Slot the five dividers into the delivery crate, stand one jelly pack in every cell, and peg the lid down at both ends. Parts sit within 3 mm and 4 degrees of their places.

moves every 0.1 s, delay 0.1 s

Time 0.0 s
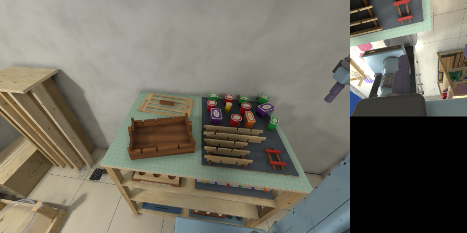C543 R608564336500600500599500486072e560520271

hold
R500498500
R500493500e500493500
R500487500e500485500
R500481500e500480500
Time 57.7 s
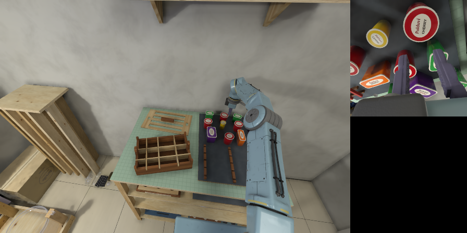C543 R582656426500600500538500592039e574594346

hold
hold
hold
R495504501
R487510503500501500500
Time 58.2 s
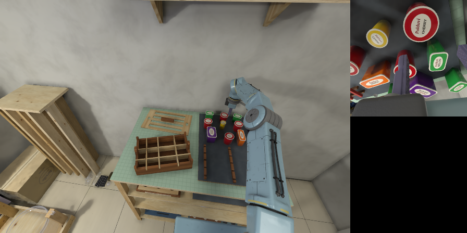C543 R582656426500600500538500592064e574594346

R483516504
R487520503
R493520503
R497516503
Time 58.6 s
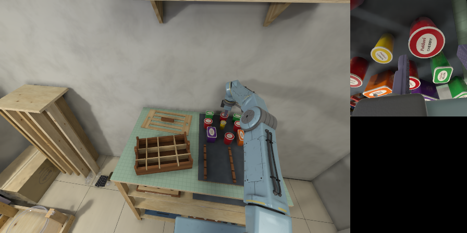C543 R576662428500600500539500592064e572597347

R500510502
hold
hold
hold
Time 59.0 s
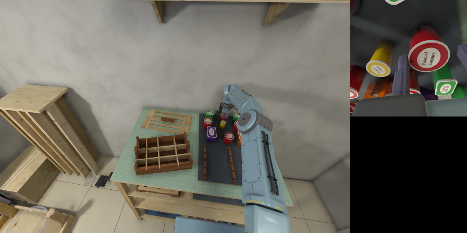C543 R576667428500600500539500592064e571601348

hold
R500500500500500500486
hold
hold
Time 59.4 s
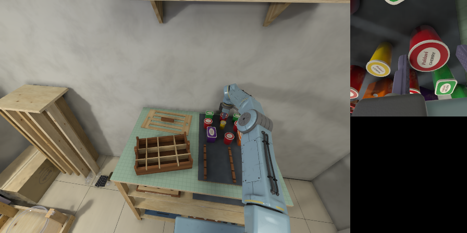C543 R576666428500600500539500592058e571601348

hold
R500498500
R500485500500500500497
R499471499
R491467492500497500500
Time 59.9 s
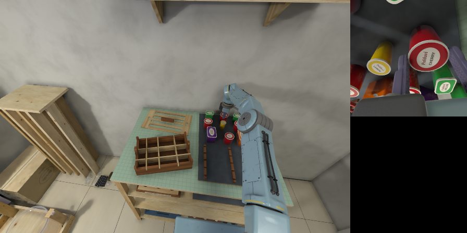C543 R576664428500600500539500592052e571600348

R482471483500494500500
R475476476500492500500e509452481
R470482470500490500500e509454478
R466487466500488500500
